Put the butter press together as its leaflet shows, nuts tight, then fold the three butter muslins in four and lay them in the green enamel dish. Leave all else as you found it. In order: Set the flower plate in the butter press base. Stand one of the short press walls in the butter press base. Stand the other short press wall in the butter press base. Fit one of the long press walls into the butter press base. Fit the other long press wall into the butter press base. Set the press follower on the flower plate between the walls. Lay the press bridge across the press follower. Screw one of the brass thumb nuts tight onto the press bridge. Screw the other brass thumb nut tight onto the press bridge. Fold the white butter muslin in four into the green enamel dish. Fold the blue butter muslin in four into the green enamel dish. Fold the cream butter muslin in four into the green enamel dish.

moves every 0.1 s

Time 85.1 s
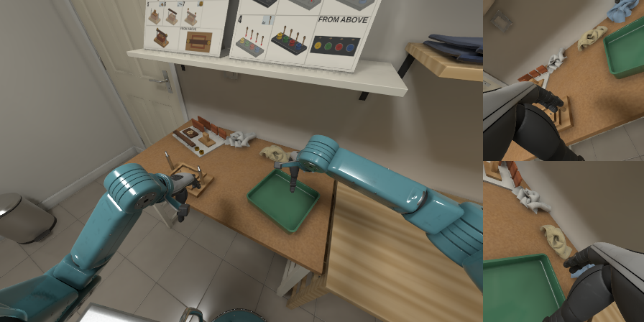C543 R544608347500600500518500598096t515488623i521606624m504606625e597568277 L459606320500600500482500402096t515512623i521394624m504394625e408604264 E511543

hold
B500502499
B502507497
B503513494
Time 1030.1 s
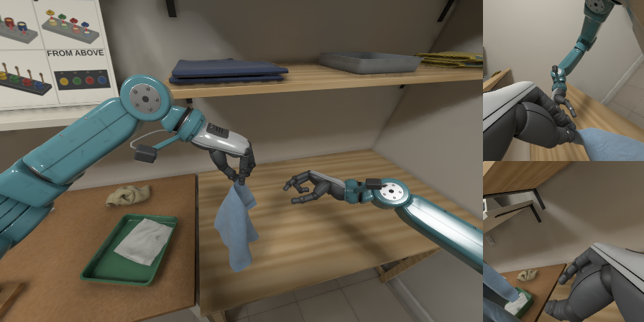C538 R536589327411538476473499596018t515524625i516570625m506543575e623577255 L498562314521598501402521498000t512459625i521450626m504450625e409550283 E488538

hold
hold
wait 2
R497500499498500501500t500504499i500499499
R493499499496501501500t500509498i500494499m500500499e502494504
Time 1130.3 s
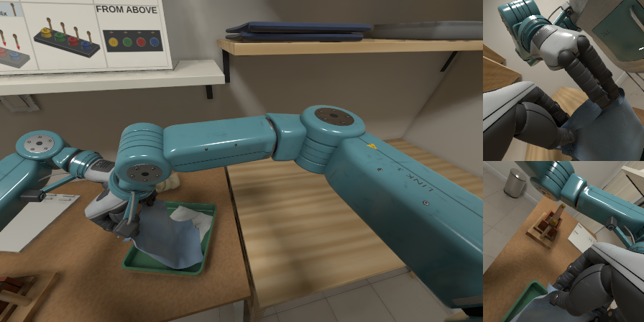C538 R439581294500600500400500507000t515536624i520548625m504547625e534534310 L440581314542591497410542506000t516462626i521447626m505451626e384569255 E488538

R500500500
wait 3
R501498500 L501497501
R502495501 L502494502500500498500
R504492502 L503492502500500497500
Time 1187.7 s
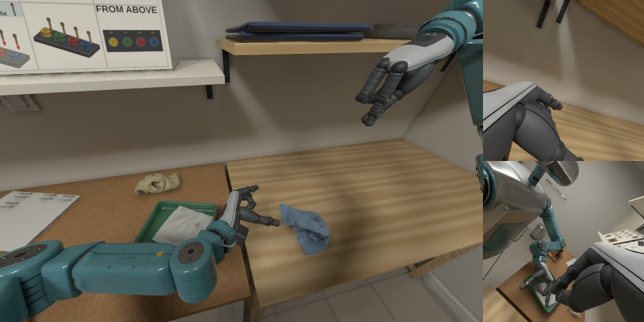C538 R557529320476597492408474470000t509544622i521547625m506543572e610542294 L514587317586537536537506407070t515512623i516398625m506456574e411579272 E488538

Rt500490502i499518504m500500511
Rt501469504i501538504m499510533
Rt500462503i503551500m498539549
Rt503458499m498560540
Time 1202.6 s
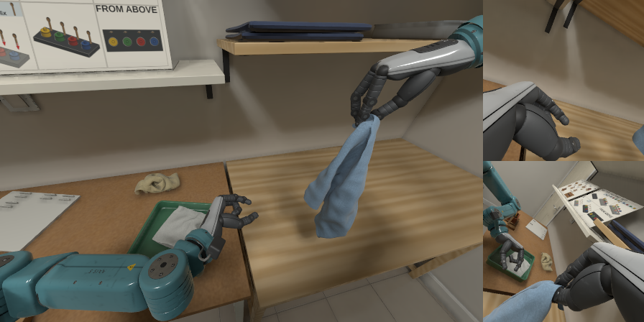C538 R557530322475597507407474528000t515541624i522550625m502547624e622544280 L505586312585538537538506408013t515473624i515433626m506456575e402578267 E488538

hold
hold
hold
hold
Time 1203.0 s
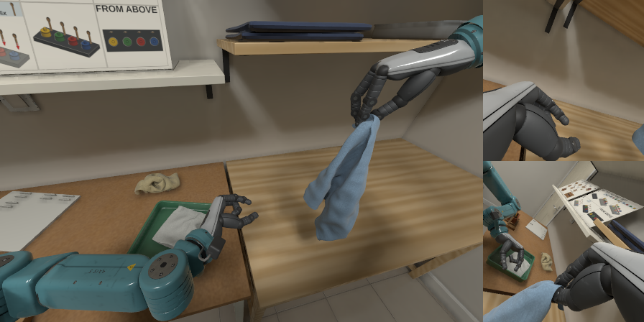C538 R557530322475597507407474528000t515541624i522550625m502547624e622544280 L505586312585538537538506408013t515473624i515433626m506456575e402578267 E488538

hold
hold
hold
hold
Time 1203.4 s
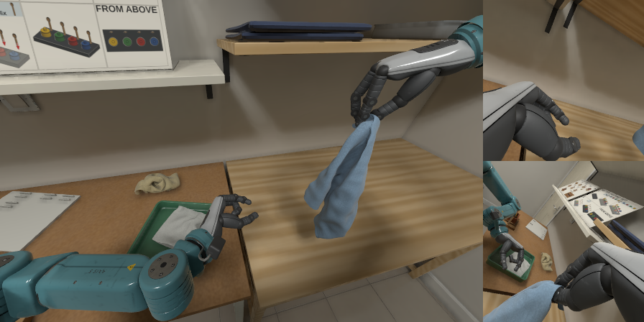C538 R557530322475597507407474528000t515541624i522550625m502547624e622544280 L505586312585538537538506408013t515473624i515433626m506456575e402578267 E488538

hold
hold
hold
hold
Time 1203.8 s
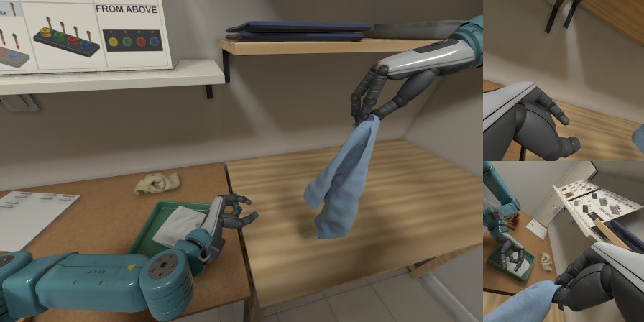C538 R557530322475597507407474528000t515541624i522550625m502547624e622544280 L505586312585538537538506408013t515473624i515433626m506456575e402578267 E488538

hold
hold
hold
R500500501500502500500
R501500501500503500500
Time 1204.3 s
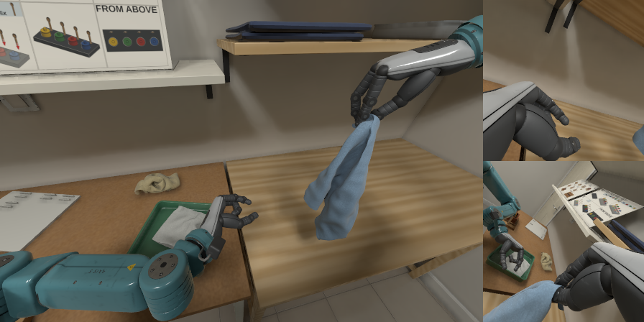C538 R557530323475597507408474529000t515541624i522550625m502547624e622544280 L505586312585538537538506408013t515473624i515433626m506456575e402578267 E488538

R501500501500504500500
R500500501500504500500
R500500501500505500500
R501499501500506500500
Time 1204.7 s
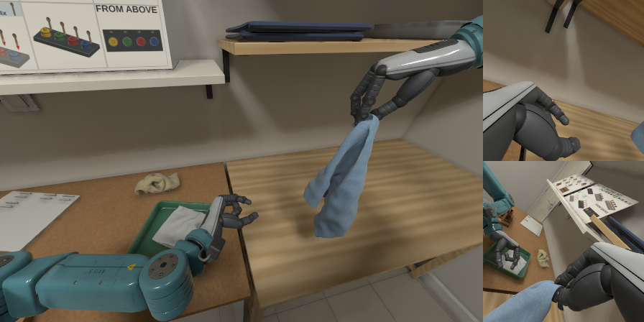C538 R557530323476597508410474534000t515541624i522550625m502547624e623543278 L505586312585538537538506408013t515473624i515433626m506456575e402578267 E488538

R501499502500508500500
R500500502501508500500
R500500502500509500500
R501499502500510500500
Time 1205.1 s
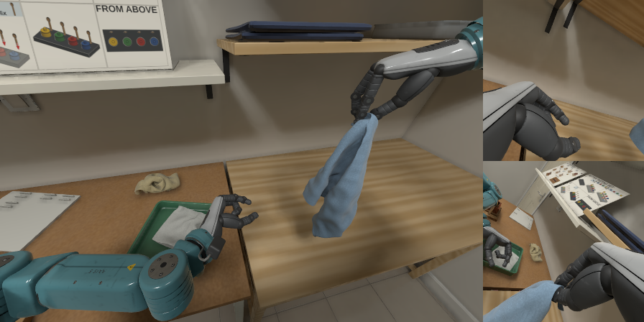C538 R557530324477597512414474545000t515541624i522550625m502547624e625542276 L505586312585538537538506408013t515473624i515433626m506456575e402578267 E488538

R500499502500511500500
R500500502500511500500
R501500503500512500500
R501500503500513500500
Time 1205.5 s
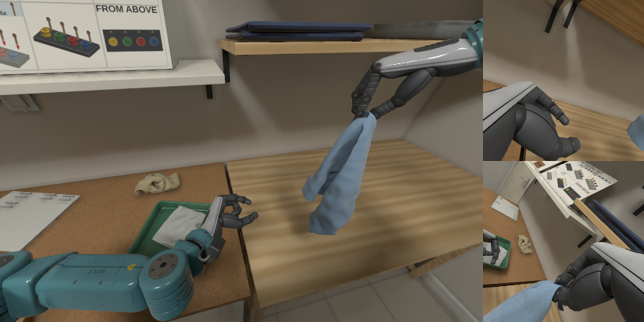C538 R558530325479597515423474559000t515541624i522550626m503547624e626541274 L505586312585538537538506408013t515473624i515433626m506456575e402578267 E488538

R500499502501514500500
R500499502501514500500
R500499502500514500500
R500500502500514500500
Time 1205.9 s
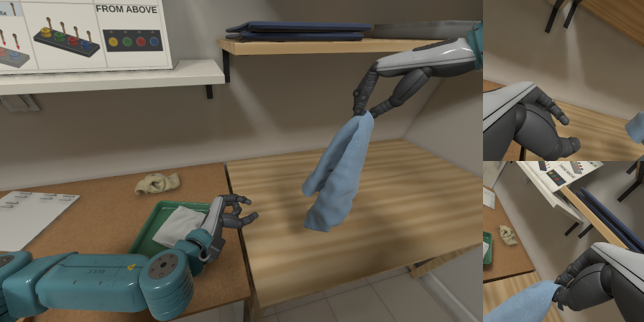C538 R558530326483597520437474573000t515541624i522550626m503547624e626540273 L505586312585538537538506408013t515473624i515433626m506456575e402578267 E488538

R500500502500514500500
R500500501500513500500
R499499501500513500500
R499500501500514500500
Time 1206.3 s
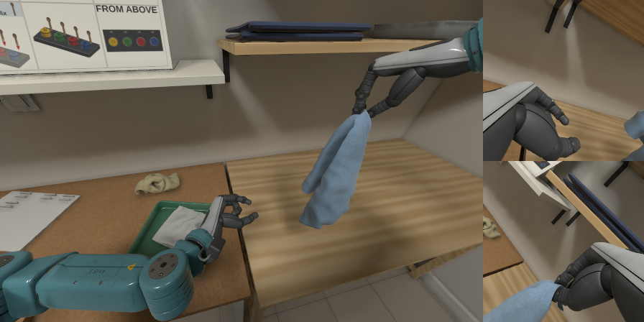C538 R558530327487597523453474584000t515541624i522550626m503546624e625540276 L505586312585538537538506408013t515473624i515433626m506456575e402578267 E488538

R500500501500514500500
R500500500500514500500
R499500500500513500500
R499500500500513500500
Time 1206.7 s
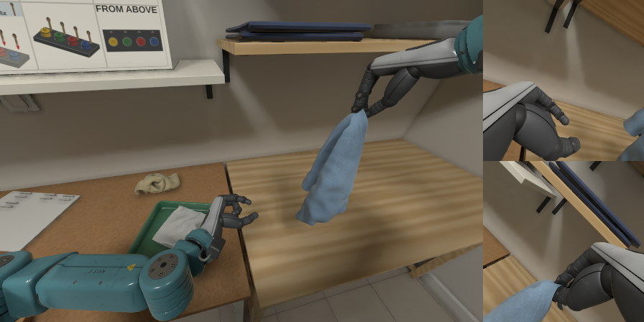C538 R558530327492596525471474592000t515541624i522550626m503546623e622539280 L505586312585538537538506408013t515473624i515433626m506456575e402578267 E488538

R499500500500514500500
R500500500499514500500e492491510
R499500500499513500500e493487507
R499500499499513500500e493487507
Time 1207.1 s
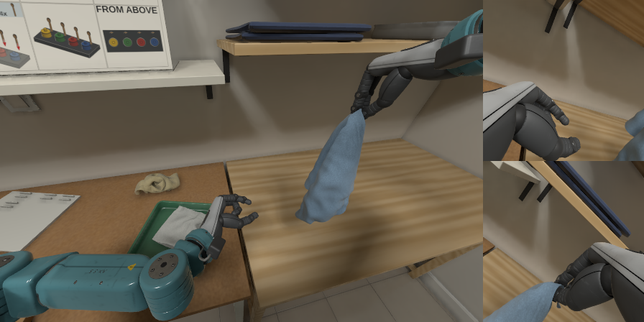C538 R558530328497597525490475596000t516541624i522550626m503546623e619535285 L505587312585538537538506408013t515473624i515433626m506456575e402578267 E488538

R499500499499514500500e494487507
R499500500499514500500e493486507
R499499499500514500500e494484504 Le500501500
R499500499499513500500e496480499
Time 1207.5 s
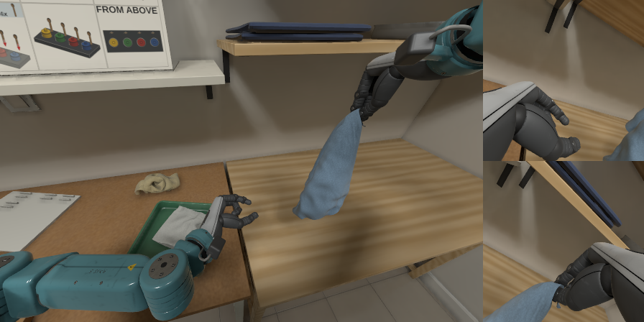C538 R558530327502597525510475596000t516541624i522550626m503546623e616529287 L505587312585538537538506408013t515473624i515433626m506456575e402578267 E488538

R499500499499513501500e498476495
R499500499499514501500e498473493
R499499498500514501500e496471492
R499500498499513500500e493472493
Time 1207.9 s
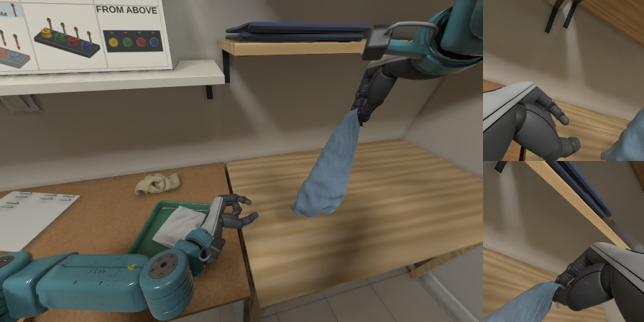C538 R558530327505597523529477593000t516541624i522551626m503546623e614518285 L505587312585538537537506408013t515473624i515433626m506456575e402578267 E488538

R498500499499513500500e492472493
R499501498499514501500e490473493
R499500498499514501500e490474493
R499500498499513500500e488475494
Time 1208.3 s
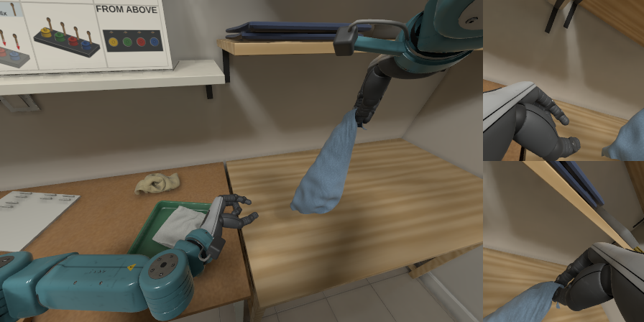C538 R557530326509598520548478585000t516541624i522551626m503546623e611506282 L505587312585538537538506408013t515473624i515433626m506456575e402578267 E488538

R498500498499513500500e487476494
R498500498499514500500e486478496
R499499497500514500500e485479495
R499499497500514500500e485479494
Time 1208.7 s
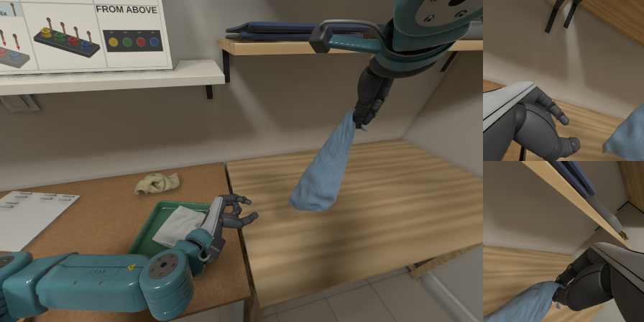C538 R557530325512598517564479574000t516541624i522551626m503546623e605497279 L505587312585538537538506408013t515473624i515433626m506456575e402578267 E488538

R498500497499513501500e485481495
R498500497499513501500e484483496
R498500497499514500500e484484496
R498500497500514500500e483485496
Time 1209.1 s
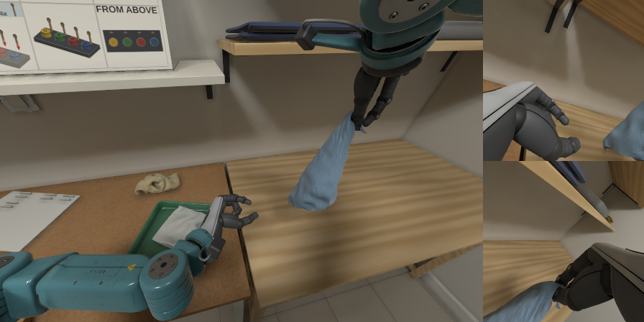C538 R556530323515598513578480560000t516541624i522551626m503545623e598489277 L505587312585538537538506408013t515473624i515433626m506456575e402578267 E488538

R498500497500512500500e485486496
R499500496499511501500e486488496
R499500496499511501500e487490497
R499500497499510500500e487491498
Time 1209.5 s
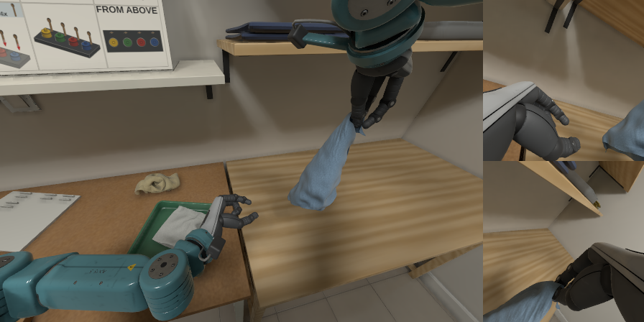C538 R556530321516598510587482545000t516541624i522551626m503545623e592484276 L505587312585538537538506408013t515473624i515433626m506456575e402578267 E488538

R498499498500509500500
R499500497500509500500e489493497
R499501497499508500500
R499500498499507501500
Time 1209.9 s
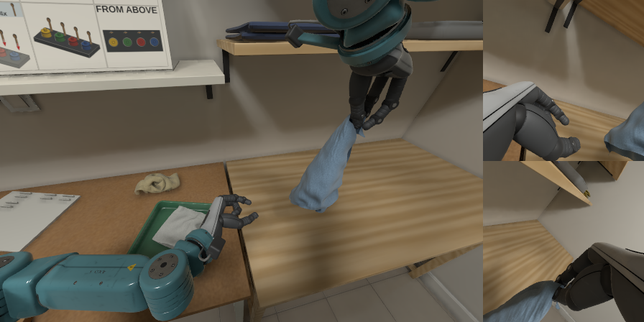C538 R555530320517598507592482534000t516541624i522551626m503545623e587481275 L505587312585538537538506408013t515473624i515433626m506456575e402578267 E488538

R499499499500505501500e494496498
R500500498500505500500
R499500498500504500500
R499500499500503500500
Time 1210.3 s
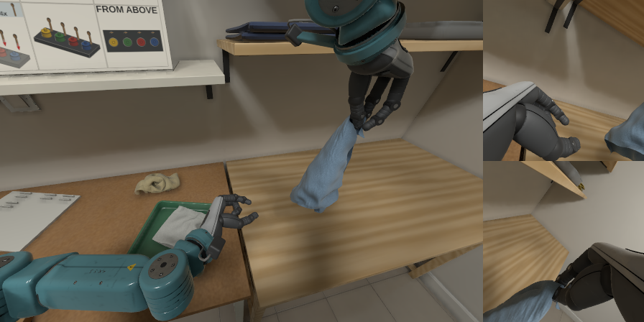C538 R555530319517598505595483527000t516541624i522551626m503545623e585480275 L505587312585538537538506408013t515473624i515433626m506456575e402578267 E488538

Re497497498
hold
hold
hold
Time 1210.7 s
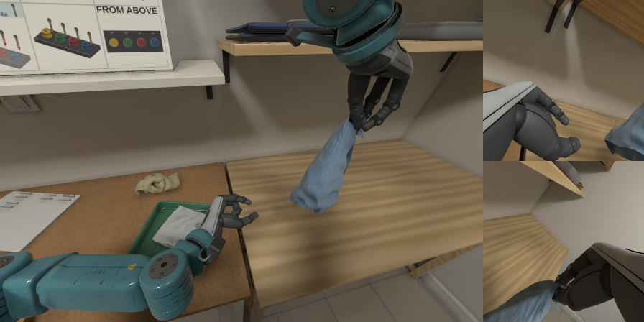C538 R555530319517598505595482525000t516541624i522551626m503545623e584479274 L505587312585538537538506408013t515473624i515433626m506456575e402578267 E488538

hold
hold
hold
hold
hold
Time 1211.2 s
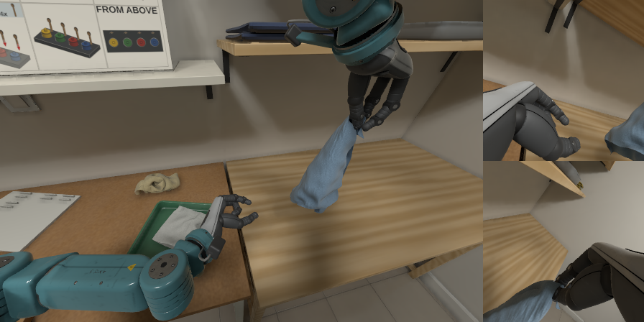C538 R555530319517598505595482526000t516541624i522551626m503545623e584479274 L505587312585538537538506408013t515473624i515433626m506456575e402578267 E488538

hold
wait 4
Lt500505501i500493501m500500504
Lt500517502i500480502m499496522
Lt500527501i502473500m498474543
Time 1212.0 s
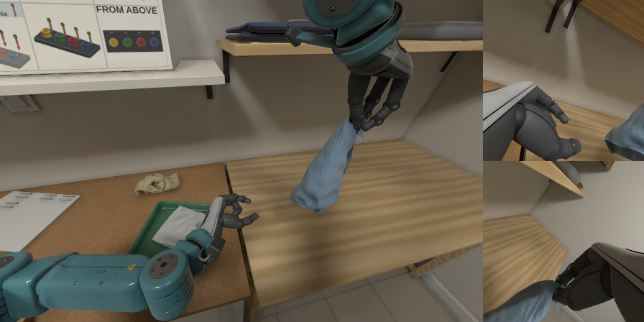C538 R555530319517598505595483526000t516541624i522551626m503545623e584479274 L505587312585538537538506408023t515478625i515425627m506457582e402578267 E488538

Lt500533498i503470497m497449544
Li505480497m498443527
Lt500514497i504489498m500467508
Li503496499m501482499
